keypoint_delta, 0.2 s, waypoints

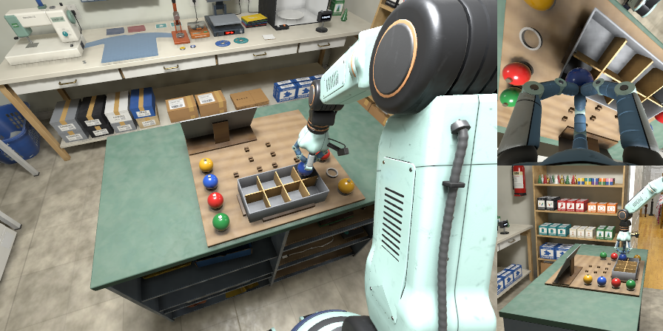R 190 569 491, 0 100 -1, -95 0 -31, 4, tips 0 -11 133, 8 5 133, -9 5 132. Base. Camera 1536, 0 76 65, 100 0 0

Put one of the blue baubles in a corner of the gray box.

R499513503498500494506500497t500505497i494494494m505497496
